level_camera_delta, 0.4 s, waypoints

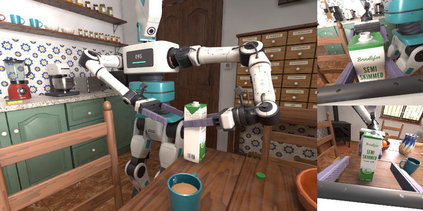R 57 176 666, 78 26 -56, -58 -1 -81, 128. L 123 186 620, -79 25 56, 58 0 82, 67. Camera 338, 0 19 98, 100 2 0

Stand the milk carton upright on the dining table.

R500500500 L499502500500500500537
